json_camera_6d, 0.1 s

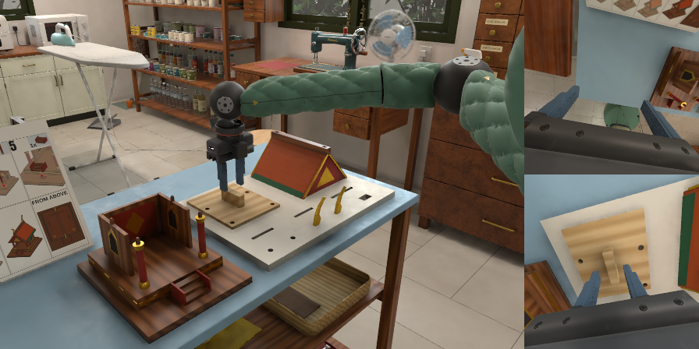R -75 20 1101, 1 91 40, 72 -28 63, 42. L -446 50 563, 1 91 41, 74 -28 61, 110. Camera 548, -1 -91 -41
{"right": {"position": [-0.075, 0.020, 1.101], "rotation": [-0.691, -0.288, 0.663, 0.723, -0.284, 0.630], "gripper": 0.042}, "left": {"position": [-0.446, 0.050, 0.563], "rotation": [-0.668, -0.296, 0.683, 0.744, -0.277, 0.608], "gripper": 0.110}}

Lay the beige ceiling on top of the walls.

{"right": {"position": [-0.074, 0.034, 1.106], "rotation": [-0.697, -0.285, 0.659, 0.717, -0.287, 0.635], "gripper": 0.042}, "left": {"position": [-0.446, 0.050, 0.563], "rotation": [-0.668, -0.297, 0.682, 0.744, -0.277, 0.608], "gripper": 0.110}}
